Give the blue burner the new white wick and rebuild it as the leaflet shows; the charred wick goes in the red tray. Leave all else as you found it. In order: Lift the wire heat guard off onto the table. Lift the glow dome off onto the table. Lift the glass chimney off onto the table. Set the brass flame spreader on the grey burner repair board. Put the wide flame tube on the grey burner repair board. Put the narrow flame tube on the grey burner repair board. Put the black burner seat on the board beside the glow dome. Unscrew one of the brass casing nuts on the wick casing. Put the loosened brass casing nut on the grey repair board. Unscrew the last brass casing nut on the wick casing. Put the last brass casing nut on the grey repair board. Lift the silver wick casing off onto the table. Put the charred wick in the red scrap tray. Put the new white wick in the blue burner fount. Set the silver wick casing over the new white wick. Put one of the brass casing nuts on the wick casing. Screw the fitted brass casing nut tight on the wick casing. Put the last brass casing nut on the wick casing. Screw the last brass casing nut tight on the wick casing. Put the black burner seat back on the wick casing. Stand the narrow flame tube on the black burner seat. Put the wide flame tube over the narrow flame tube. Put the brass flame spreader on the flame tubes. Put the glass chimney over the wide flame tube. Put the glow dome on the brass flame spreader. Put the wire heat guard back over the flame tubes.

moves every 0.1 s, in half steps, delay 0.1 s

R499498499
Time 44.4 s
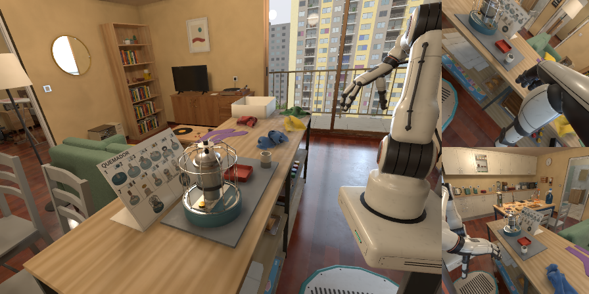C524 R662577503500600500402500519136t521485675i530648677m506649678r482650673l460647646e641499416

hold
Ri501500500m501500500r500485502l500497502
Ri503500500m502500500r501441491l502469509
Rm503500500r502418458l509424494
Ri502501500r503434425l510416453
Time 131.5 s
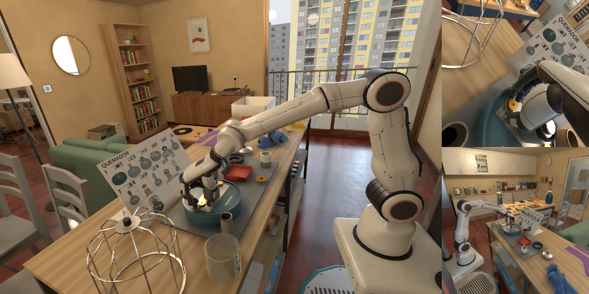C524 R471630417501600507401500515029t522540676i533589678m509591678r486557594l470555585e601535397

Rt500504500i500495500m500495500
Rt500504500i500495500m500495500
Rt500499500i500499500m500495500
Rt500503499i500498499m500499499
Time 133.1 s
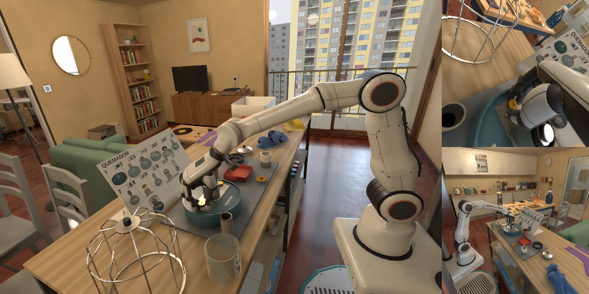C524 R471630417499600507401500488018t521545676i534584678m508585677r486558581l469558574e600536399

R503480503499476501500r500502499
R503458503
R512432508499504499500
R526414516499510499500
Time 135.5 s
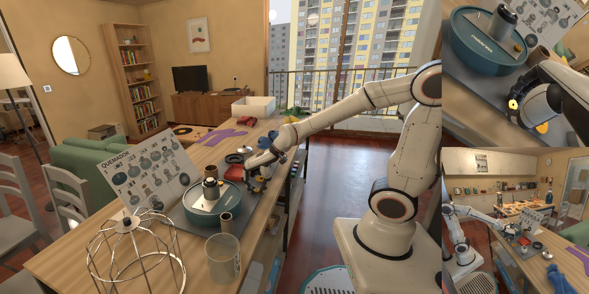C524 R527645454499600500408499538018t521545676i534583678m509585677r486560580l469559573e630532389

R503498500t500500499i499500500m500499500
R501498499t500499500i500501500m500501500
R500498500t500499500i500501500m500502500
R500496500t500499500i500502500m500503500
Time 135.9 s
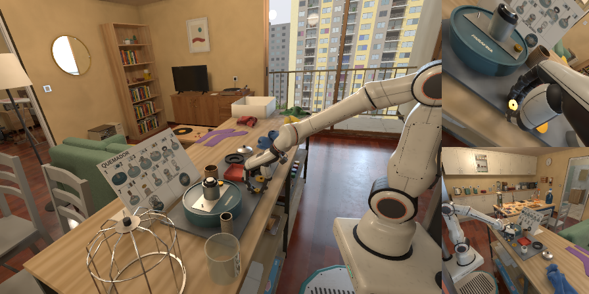C524 R527645453500600500408499538021t521542676i534584678m509586678r486560580l469559573e631532388

R500494500t500498500i500503500m500503500
R500482500t500493500i500511500m500508500r500499502l501498503
R500468500t500488500i500515500m500513500r500497509l500498504
R494452500t500484500i500518500m500517500r500498508l501497508
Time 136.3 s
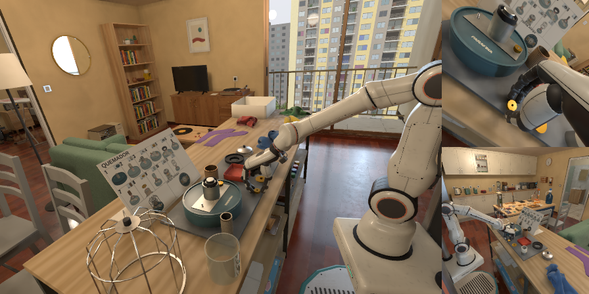C524 R527643453499600500408499538034t521537676i534593678m509593678r486559582l469558574e632532387

R484446499t500489500i500512500m500513500r500499504l500499505
R460442499501500501500t500495500r500500503
R435446498503500503500r500500503l501500502
R418452496504500504500r500500503l501500502
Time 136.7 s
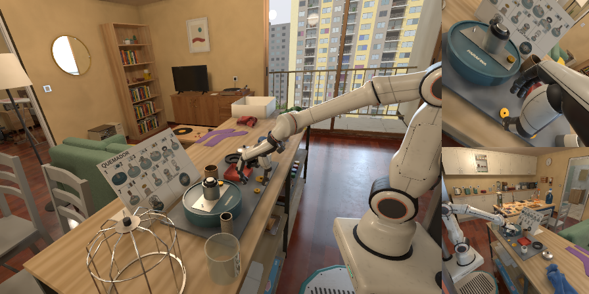C524 R521631453499600501408498538062t521524676i534607678m509608678r486557589l469556580e632532388

R412460496506498505500r500500503l501500502
R409466496506498505500r500500503l500500502
R405476495505500507500
R409490493506500508500l500499502
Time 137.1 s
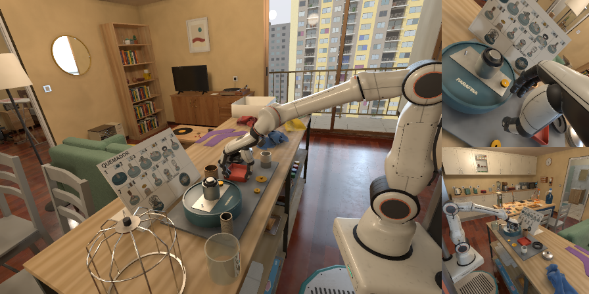C524 R501623453497600505408495538062t521524676i534608678m509608678r486557593l469556583e622532395

R419500494506498508500l501499501
R440502497
R462504498503500506500
R482502500
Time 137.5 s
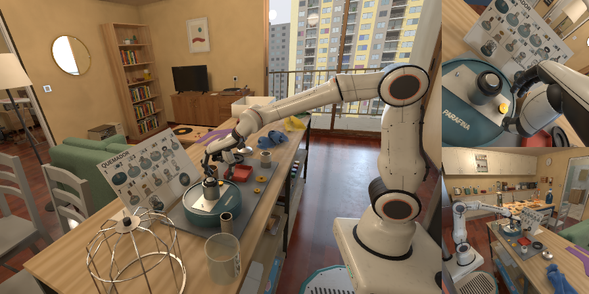C524 R485622452494599508408491537062t521524676i534608678m509608678r486557594l470555585e612533399

hold
hold
hold
hold
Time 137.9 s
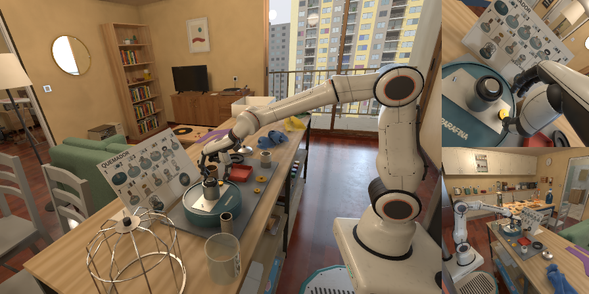C524 R484623452492599509408490537062t521524676i534608678m509608678r486557594l470555585e612533399

R504510498
R506520500
R503526500
R499520504
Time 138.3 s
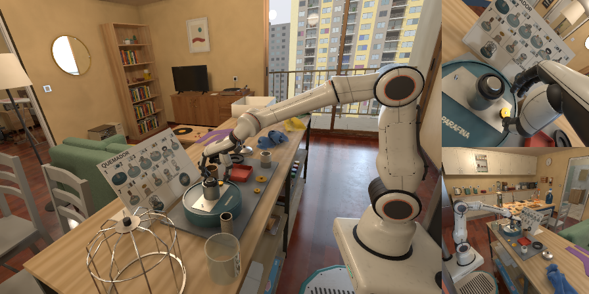C524 R484625452492599509408490537062t521524676i534608678m509608678r486557594l470555585e612533399

R491514525
R480506546
R457500539
R439498517t501504500
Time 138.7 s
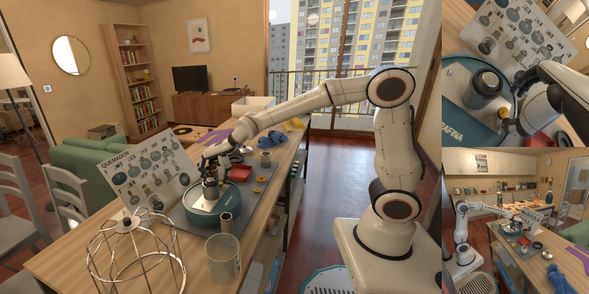C524 R481629459493599509408490537065t520522677i534608678m509608678r486557594l470555585e604535403

R447498481t503505500
R474498455t503503500
R514496448t501500500
R547496457
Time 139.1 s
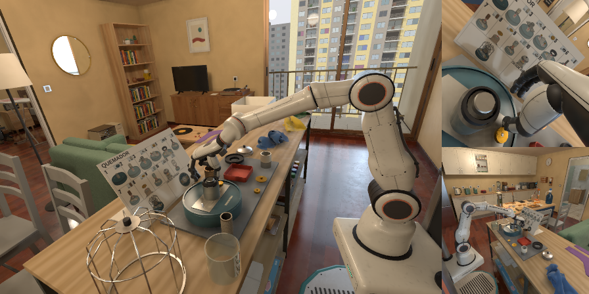C524 R472629454493599509408490537061t522526676i534608678m509608678r486557594l470555585e602536402

R562498486
R560504514499498499500t498488501
R531504544t493488501
R494504557t492491501
